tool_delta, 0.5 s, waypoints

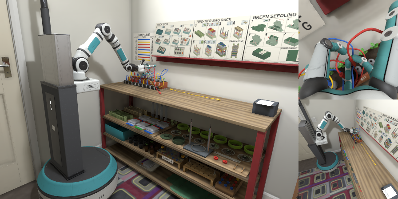R 10 236 1931, 83 19 52, -4 96 -28, 22, tips 0 -19 132, 113 -37 129, 12 15 133, -12 15 133, -113 -37 129. Base. Camera 1173, 1 27 96, 100 -2 0

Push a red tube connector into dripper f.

R501504505502500500484t500500500i500500500m482497491r517499492l500500500 B500500500
